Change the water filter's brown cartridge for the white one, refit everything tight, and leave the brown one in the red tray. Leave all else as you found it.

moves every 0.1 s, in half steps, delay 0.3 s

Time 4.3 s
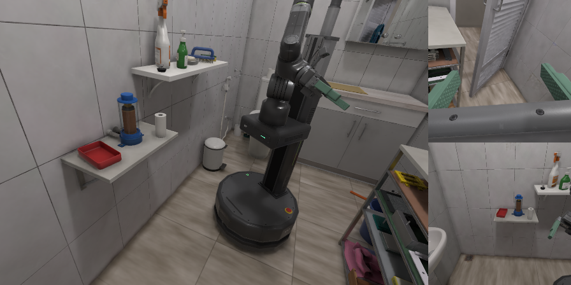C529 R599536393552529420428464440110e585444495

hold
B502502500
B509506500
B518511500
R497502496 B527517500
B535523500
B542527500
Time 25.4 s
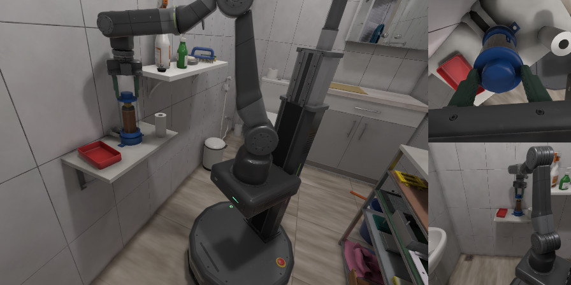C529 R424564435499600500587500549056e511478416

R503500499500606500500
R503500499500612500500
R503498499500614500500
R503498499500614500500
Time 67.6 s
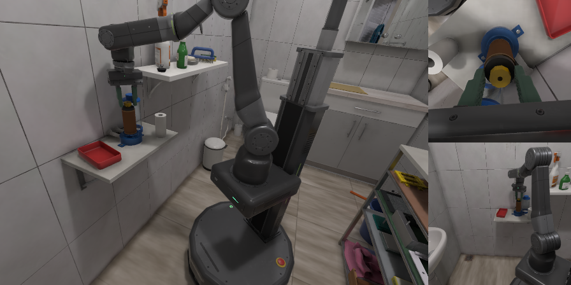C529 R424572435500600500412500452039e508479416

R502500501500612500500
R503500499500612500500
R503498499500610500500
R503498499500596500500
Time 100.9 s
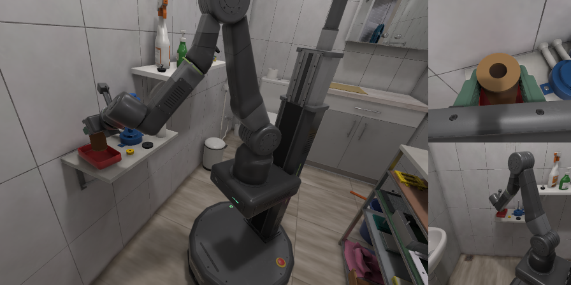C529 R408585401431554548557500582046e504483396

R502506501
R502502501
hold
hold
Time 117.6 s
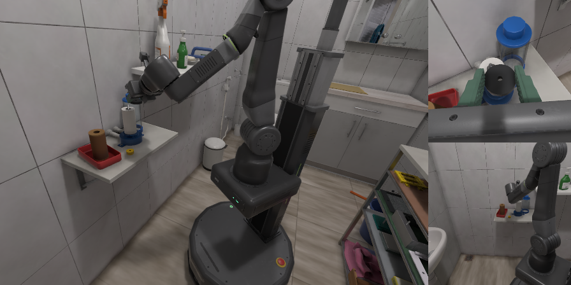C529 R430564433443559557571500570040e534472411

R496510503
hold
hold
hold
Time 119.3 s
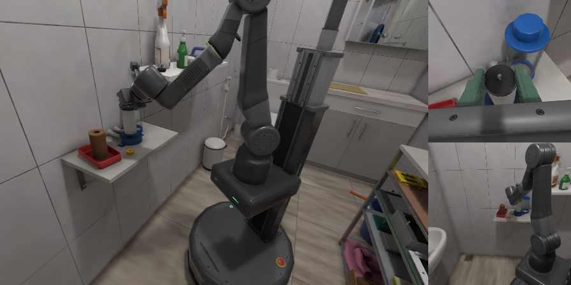C529 R423573436443558558571500570040e520475411

hold
hold
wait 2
R502498501
hold
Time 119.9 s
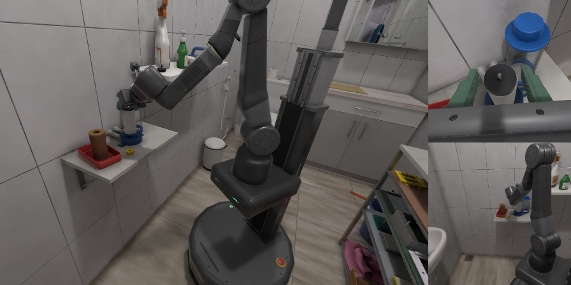C529 R423573436443558558571500571060e520475411

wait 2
R508494493
R515488487
R523480476497506496500
R529480468492516494481
R529488465484530488500
R526504466474544480500
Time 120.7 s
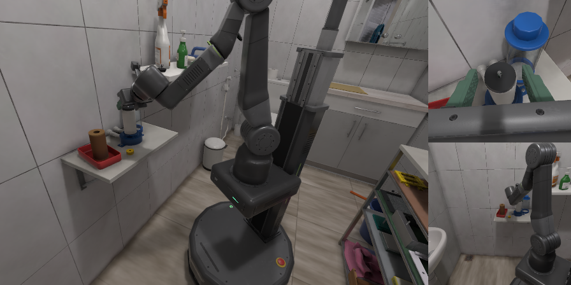C529 R424572435443558558571500571060e522475410

R520520465464556478500
R516528463456566480500
R512528462452570485500
R509526460450568489500
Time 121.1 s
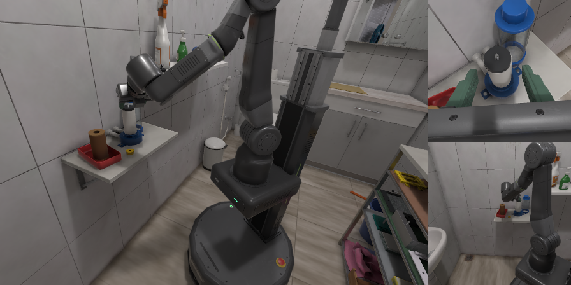C529 R430570428460569560584501555055e524475407

R507526459449568495500
R505526458450568502500
R502528461454564508500
R500534464461558512500
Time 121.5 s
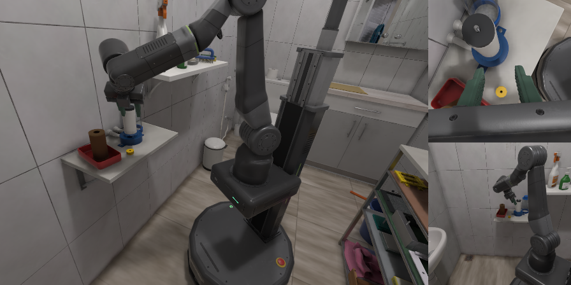C529 R432576420496590543600501508041e514478404

R500550473470544512500
R500568482480528508500
R499580493491514504500
R501580498
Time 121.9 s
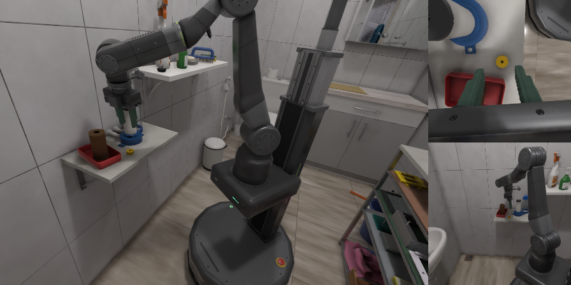C529 R432582412504599509592500462041e511479407

R503560499
R503538499
R502516501
R502504501
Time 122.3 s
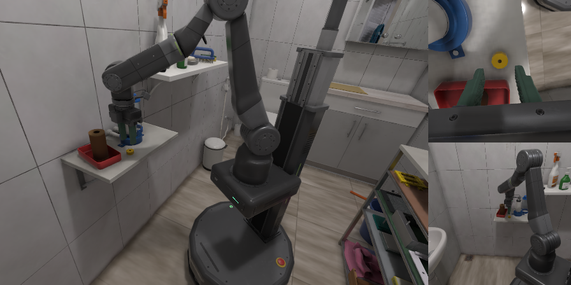C529 R432599409500600500586500449041e504482406

hold
hold
hold
hold
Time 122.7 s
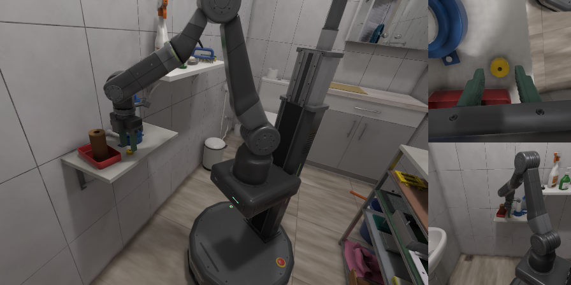C529 R432604409500600500586500450041e501483406

R504496500
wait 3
R500504500
R500512500
R500520500
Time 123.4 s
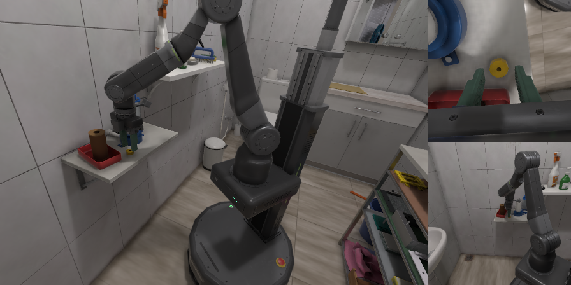C529 R432604409500600500587500450041e501483406

R502524501
R502522501
R502514501
R500506500
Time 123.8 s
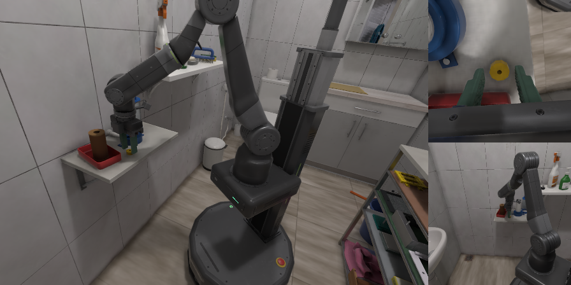C529 R432607409500600500587500450041e499484405

hold
R503498499
R503498499499500502474
hold
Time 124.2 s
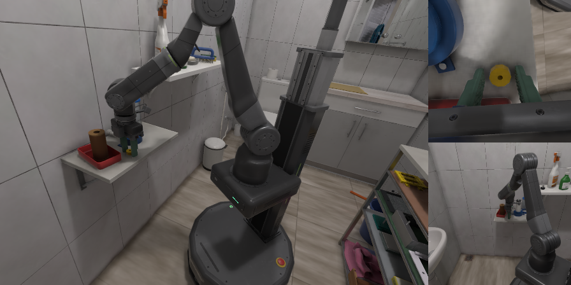C529 R432610409500600500587500450041e497485405

R502498501500500500500
hold
hold
R503500499
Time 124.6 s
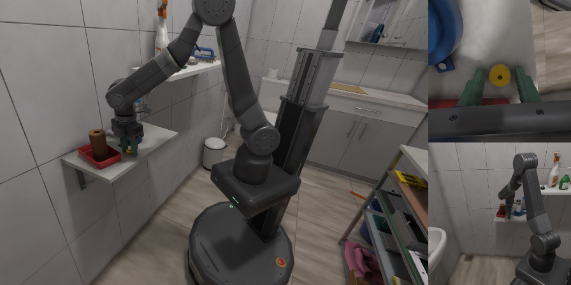C529 R432610409500600500587500450034e497485405

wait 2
R503484499
R503466499
R502436501
R502410501
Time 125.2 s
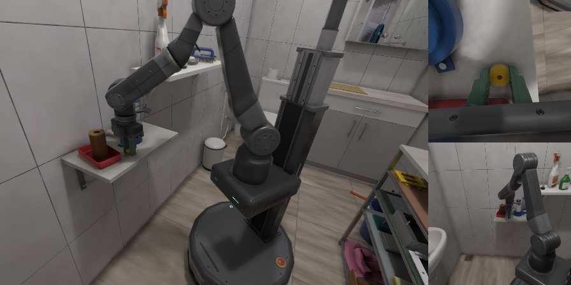C529 R432609409500600500587500450025e497485405

R502388501
R502380501
R501382503500496500500
R499394506500488500500
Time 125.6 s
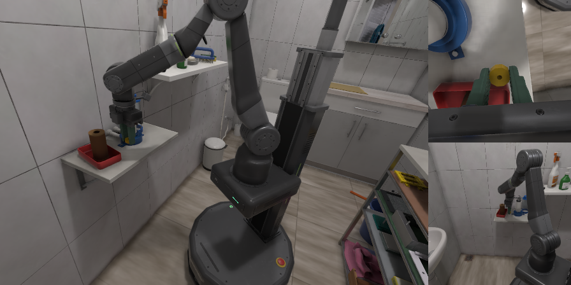C529 R432594409500600500587500450025e505481407

R495418520500472500500
R489444535500454500500
R485472548500436500500
R483490556500424500500
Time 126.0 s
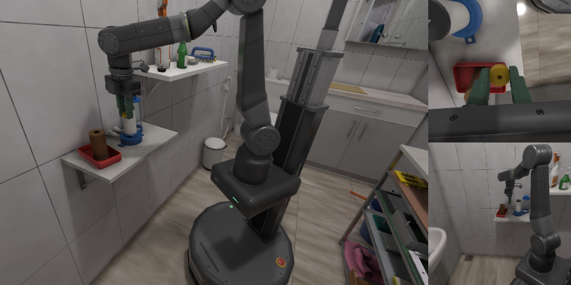C529 R432570411499600500590500455025e517476409

R483498561500418500500
R483498561502416501500
R485500557502422501500
R486504551502432501500
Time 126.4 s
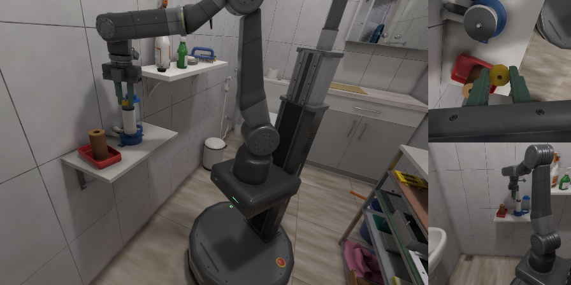C529 R428565421500600499600500503025e516477412

R491510536500450500500
R496514522500468500500
R498514508500484500500
R501510503
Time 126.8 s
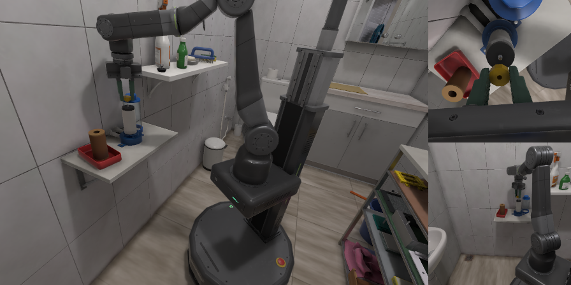C529 R425566433500600500584500554025e512478415

R503504499
hold
hold
R503502499
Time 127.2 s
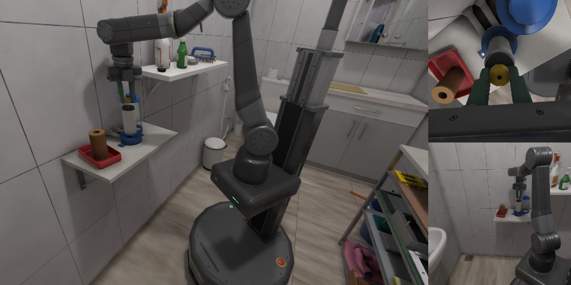C529 R424569435501600500578500562025e509479416

R503504499
R501508498
R501510498
R503510499
R503506499
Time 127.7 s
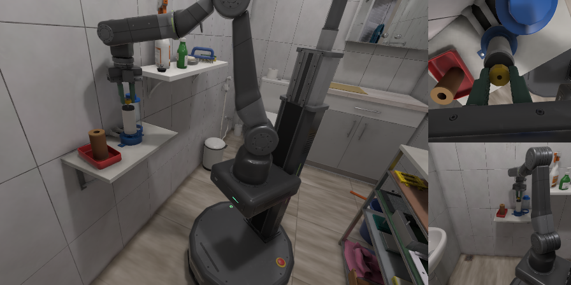C529 R424569435501600500578500562025e509479416

hold
R503502499
hold
hold
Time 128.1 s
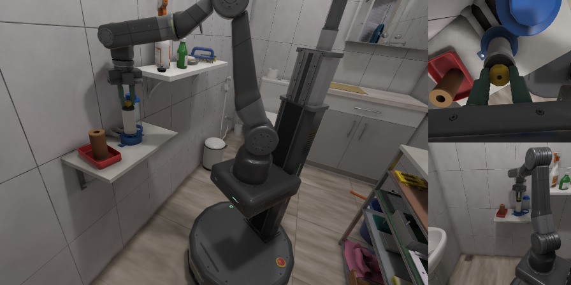C529 R424571435500600500578500562025e509479416

R503502499500528500500
R503502499500560500500
R503502499500588500500
R503502499502604501500
R503502499502612501500
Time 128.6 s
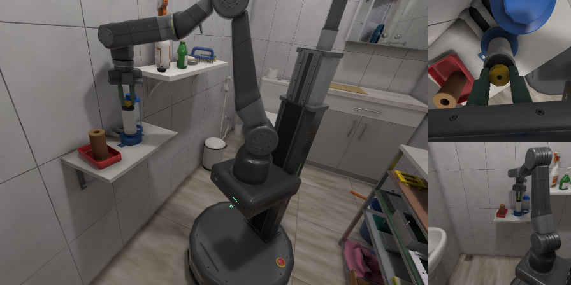C529 R424571435500600500586500551025e508479416

R503502499500614500500
R504502500500616500500
R504502500500616500500
R505502498501614498500
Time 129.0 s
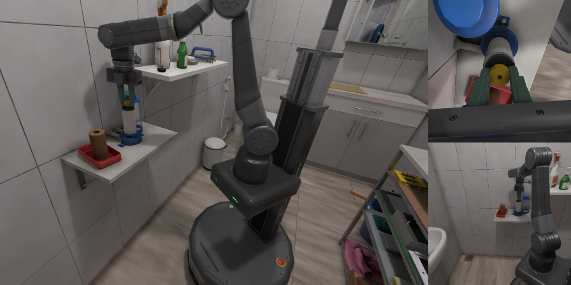C529 R424571435500600500598500478025e509479416

R505500498501614498500
R505500498500616500500
R505500498501616498500
R505500498499614497500
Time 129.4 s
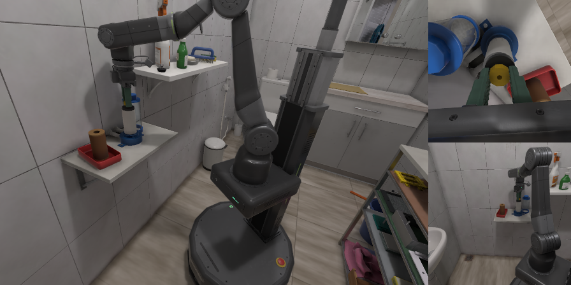C529 R424571435499600500549500413025e509479416

R506500496501614498500
R506500496501614498500
R506500496499616497500
R506500496498616499500
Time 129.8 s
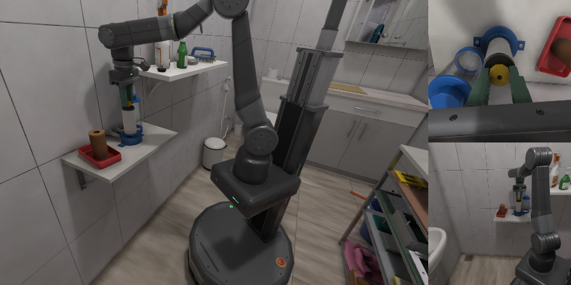C529 R424571435499600500478500402025e509479416

R504500496498614499500
R504500496498614499500
R504500496498616499500
R504500496498616499500
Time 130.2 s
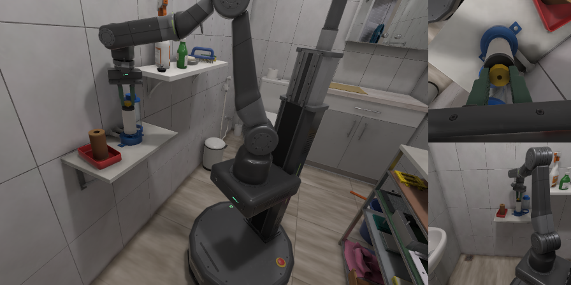C529 R424571435499600501408499461025e509479416

R503500495498614499500
R503500495498614499500
R503500495497612501500
R503500495497596501500
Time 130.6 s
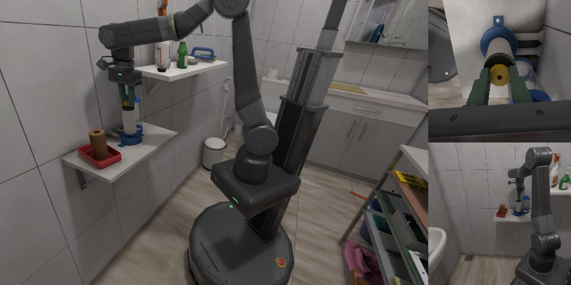C529 R424572435499600501409499542025e509479416

R503500495497576501514
R502500496497544501500
hold
hold
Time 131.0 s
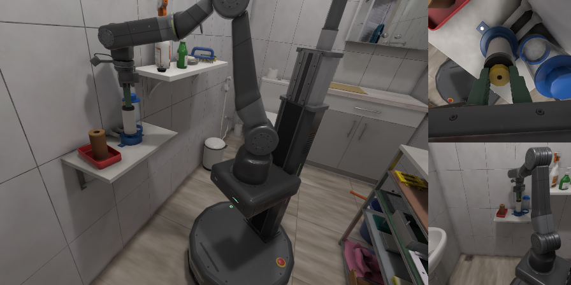C529 R424572435500600501462499592025e509479416

hold
hold
hold
hold
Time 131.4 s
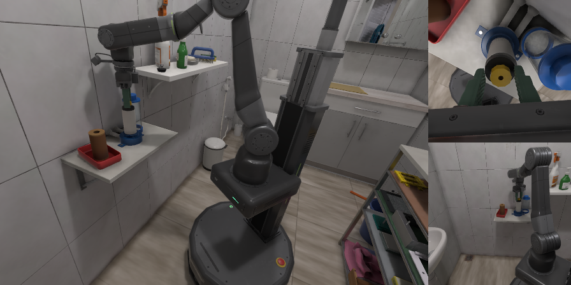C529 R424572435500600501473500596039e509479416

R503498499500472500500
R503498499500442500500
R501498498500414500500
R501498498500396500500
R503498499500388500500
